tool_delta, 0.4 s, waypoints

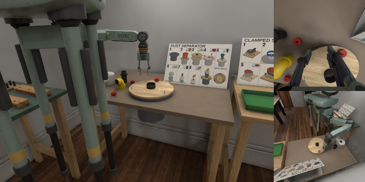R 38 342 1130, 1 100 0, 99 -1 -12, 48. Base. Camera 437, -2 40 92, 100 5 0

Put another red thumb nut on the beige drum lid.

R517427504501499428500 B500500500
